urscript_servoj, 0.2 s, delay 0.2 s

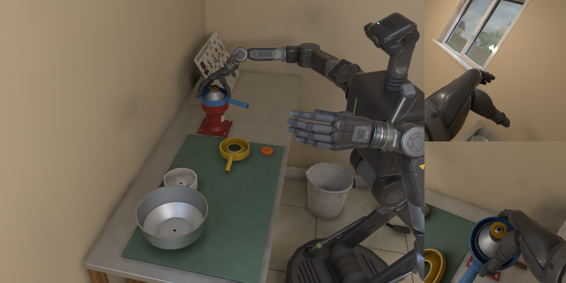R joints 50 82 -47 72 106 -49 10, 499 -571 181, 17 44 -88, 93 -36 0, 96, tips 15 -24 117, 22 117 118, 3 116 120, -13 115 117, -28 107 100. L joints 51 64 12 126 64 -64 95, 415 307 601, 66 -75 -10, -72 -59 -36, 96, tips 15 12 123, 21 -106 124, 4 -106 125, -13 -107 122, -28 -104 102. Torso joints 300. Base. Camera 718 999 1064, -10 -80 -59, -99 15 -3
servoj([0.8692, 1.4348, -0.8141, 1.2549, 1.8550, -0.8570, 0.1776]) # right
rq_move(0) # right
set_thumb([0.015, -0.024, 0.117]) # right
set_index([0.022, 0.117, 0.118]) # right
set_middle([0.003, 0.116, 0.120]) # right
set_ring([-0.013, 0.115, 0.117]) # right
set_little([-0.028, 0.107, 0.100]) # right
servoj([0.8917, 1.1132, 0.2075, 2.1975, 1.1242, -1.1235, 1.6520]) # left
rq_move(0) # left
set_thumb([0.015, 0.012, 0.123]) # left
set_index([0.021, -0.106, 0.124]) # left
set_middle([0.004, -0.106, 0.125]) # left
set_ring([-0.013, -0.107, 0.122]) # left
set_little([-0.028, -0.104, 0.102]) # left
set_torso([0.300])
set_base([0.000, 0.000, 0.0000])

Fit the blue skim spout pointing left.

servoj([0.8498, 1.5135, -0.8676, 1.4665, 1.4807, -0.7327, 0.8009]) # right
set_thumb([0.011, -0.015, 0.120]) # right
set_index([0.020, 0.101, 0.123]) # right
set_middle([0.004, 0.104, 0.123]) # right
set_ring([-0.011, 0.106, 0.120]) # right
set_little([-0.028, 0.105, 0.101]) # right
servoj([0.8909, 1.1132, 0.2086, 2.1976, 1.1245, -1.1238, 1.6517]) # left
set_base([0.000, 0.000, -0.0001])
